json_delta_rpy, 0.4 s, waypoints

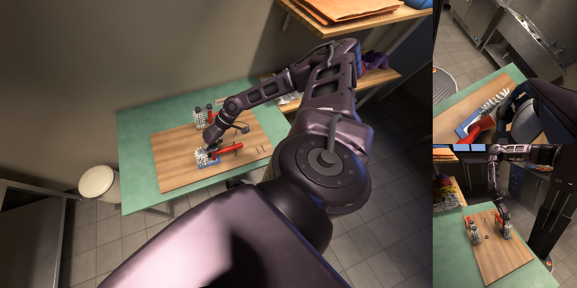R 332 -219 149, 0 -1 -100, 12 99 -1, 12, tips 13 22 91, 15 56 91, 5 38 53, -8 34 48, -18 34 44. Base. Head -39 62. Camera 100 -44 711, 37 -30 -88, -64 -77 0

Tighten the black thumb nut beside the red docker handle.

{"arm": {"position": {"x": -0.5, "y": -0.1, "z": -0.2}, "rotation": {"roll": 0.2, "pitch": 0.0, "yaw": -29.1}, "grip": 0.00, "thumb": {"thumb_x": 2.2, "thumb_y": 8.7, "thumb_z": -3.4}, "index": {"index_x": 1.4, "index_y": -10.2, "index_z": -4.3}, "middle": {"middle_x": 0.0, "middle_y": 0.0, "middle_z": -0.2}, "ring": {"ring_x": -1.0, "ring_y": 1.0, "ring_z": -1.0}, "little": {"little_x": 0.0, "little_y": 1.0, "little_z": -1.0}}}
